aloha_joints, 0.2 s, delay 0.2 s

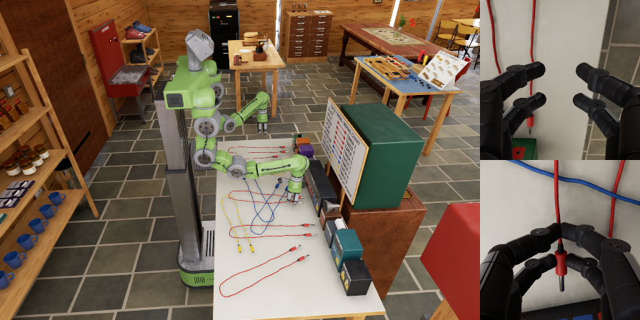R joints 4 -9 56 55 131 134 50, 492 -223 834, -7 2 -100, 23 97 0, 0, tips 18 -4 145, 18 5 146, -18 12 145, -18 -10 145. L joints 34 -20 67 66 61 -149 -63, 400 412 902, 0 0 -100, 0 100 0, 30, tips 18 23 147, 18 -23 147, -18 -23 147, -18 23 147. Torso joints 728. Base. Camera 187 -1363 1918, 2 82 -57, 100 -5 -3
[0.592, -0.356, 1.176, 1.155, 1.068, -2.607, -1.092, 0.24, 0.018, 0.023, 0.147, 0.018, -0.023, 0.147, -0.018, -0.023, 0.147, -0.018, 0.023, 0.147, 0.070, -0.149, 0.971, 0.952, 2.288, 2.339, 0.866, 0.00, 0.018, -0.004, 0.145, 0.018, 0.005, 0.146, -0.018, 0.012, 0.145, -0.018, -0.010, 0.145, 0.728, 0.000, 0.000, 0.000]

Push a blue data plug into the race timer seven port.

[0.592, -0.357, 1.175, 1.156, 1.067, -2.606, -1.093, 0.24, 0.018, 0.023, 0.147, 0.018, -0.023, 0.147, -0.018, -0.023, 0.147, -0.018, 0.023, 0.147, 0.222, -0.111, 1.014, 0.916, 2.222, 2.429, 0.842, 0.00, 0.018, 0.027, 0.122, 0.018, -0.038, 0.109, -0.018, -0.034, 0.111, -0.018, 0.034, 0.111, 0.728, 0.000, 0.000, 0.000]
